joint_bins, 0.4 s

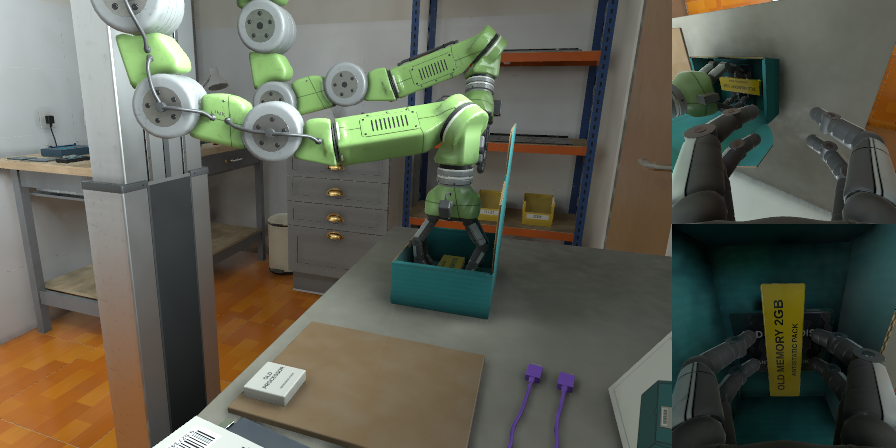R joints -22 14 51 35 43 -123 -117, 561 -4 888, 0 0 -100, -100 -2 0, 60, tips 18 -38 147, 18 38 147, -18 37 147, -18 -38 147. L joints 12 8 85 19 86 -150 -30, 560 210 1047, 1 -37 -93, -2 93 -37, 55, tips 18 36 146, 18 -35 146, -18 -35 146, -18 35 146. Torso joints 741. Base. Camera 682 -833 1189, -37 89 -27, 92 38 1

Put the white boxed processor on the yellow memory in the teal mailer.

128 126 144 124 138 111 139 126 128 128 128 128 128 128 128 128 128 128 128 128 128 128 128 128 128 128 128 112 128 128 128 128 128 128 128 128 128 128 128 128 128 128 128 128
